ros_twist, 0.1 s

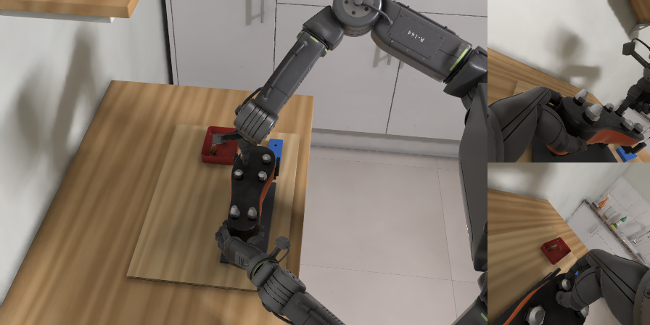R 557 -235 151, 0 0 -100, 25 -97 0, 15, tips 12 20 104, 13 59 105, 5 37 62, -8 33 55, -18 32 49. L 532 -57 107, -1 -97 -26, -100 1 0, 59, tips 13 -5 105, 17 -77 106, 3 -76 105, -10 -74 102, -23 -73 92. Base. Camera 408 816 1118, 10 -72 -68, -99 -14 0

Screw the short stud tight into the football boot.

right_twist: {linear: {x: -0.002, y: 0.000, z: -0.004}, angular: {x: 0.00, y: 0.01, z: 1.99}}
right_gripper: {position: 0.015}
right_thumb: {thumb_x: 0.000, thumb_y: 0.000, thumb_z: 0.000}
right_index: {index_x: 0.000, index_y: 0.000, index_z: 0.000}
right_middle: {middle_x: 0.000, middle_y: 0.000, middle_z: 0.000}
right_ring: {ring_x: 0.000, ring_y: 0.000, ring_z: 0.000}
right_little: {little_x: 0.000, little_y: 0.000, little_z: 0.000}
left_twist: {linear: {x: 0.000, y: 0.000, z: 0.000}, angular: {x: 0.00, y: 0.00, z: 0.00}}
left_gripper: {position: 0.044}
left_thumb: {thumb_x: 0.000, thumb_y: 0.000, thumb_z: 0.000}
left_index: {index_x: 0.000, index_y: 0.000, index_z: 0.000}
left_middle: {middle_x: 0.000, middle_y: 0.000, middle_z: 0.000}
left_ring: {ring_x: 0.000, ring_y: 0.000, ring_z: 0.000}
left_little: {little_x: 0.000, little_y: 0.000, little_z: 0.000}
cmd_vel: {linear: {x: 0.000, y: 0.000}, angular: {z: 0.00}}
